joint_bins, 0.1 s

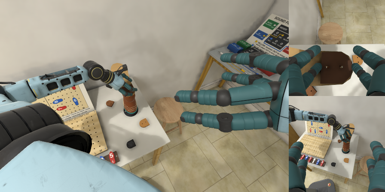R joints 76 39 -38 140 94 -70 116, 295 31 1404, 18 84 -51, 97 -23 -4, 112, tips 19 -66 131, 19 66 131, -19 66 131, -19 -66 131. L joints -30 69 12 112 80 -42 67, 463 359 1033, 55 -34 -77, -53 -85 0, 55, tips 19 35 131, 19 -36 131, -19 -36 131, -19 36 131. Torso joints 872. Base. Camera 115 42 1564, 51 33 -80, 55 -84 0

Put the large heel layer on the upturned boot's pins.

128 128 128 128 128 128 128 255 128 128 128 128 128 128 128 128 128 128 128 128 128 128 128 128 128 128 128 134 128 131 128 128 125 128 128 125 128 128 131 128 128 128 128 128
